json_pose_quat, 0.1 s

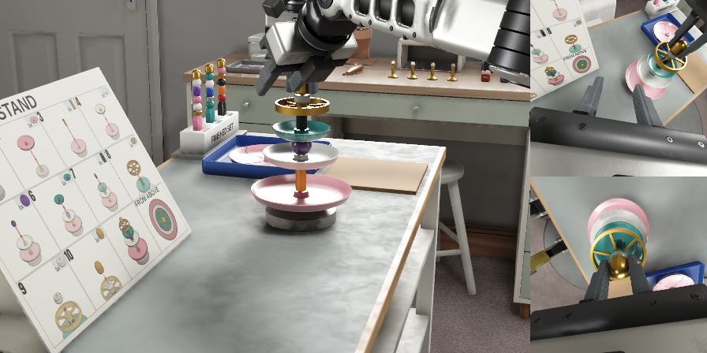R 557 -105 230, 0 0 -100, 99 -17 0, 27. L 557 92 270, 50 -58 -64, -75 -66 0, 44. Base. Camera 352 1195 484, 19 -94 -30, -98 -20 0
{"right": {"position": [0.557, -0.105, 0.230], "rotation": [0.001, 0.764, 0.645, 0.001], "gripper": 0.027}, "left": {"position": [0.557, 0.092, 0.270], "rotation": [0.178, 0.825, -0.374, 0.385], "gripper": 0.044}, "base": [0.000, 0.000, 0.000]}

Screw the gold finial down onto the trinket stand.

{"right": {"position": [0.556, -0.105, 0.230], "rotation": [0.001, 0.896, 0.443, 0.000], "gripper": 0.021}, "left": {"position": [0.557, 0.091, 0.270]}}
